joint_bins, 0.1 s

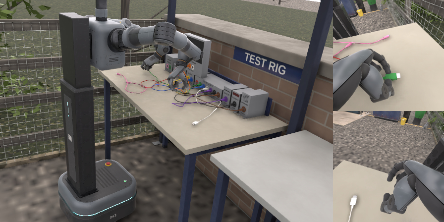R joints 84 110 -105 120 -86 102 45, 279 -437 990, 4 -47 -88, -97 19 -15, 18, tips 17 23 108, 26 71 109, 6 44 75, -13 40 67. L joints 82 34 -118 37 -64 98 23, 576 292 868, 9 41 -91, 99 3 11, 3, tips 17 -32 107, 25 -58 109, 6 -44 64, -13 -41 57. Torso joints 677. Base. Camera -771 -1588 1568, 59 70 -41, 78 -62 7

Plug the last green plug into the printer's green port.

128 128 128 128 128 128 128 49 128 128 128 128 128 128 128 128 128 128 128 128 128 128 128 129 128 128 128 0 128 128 128 128 128 128 128 128 128 128 128 128 128 128 128 128
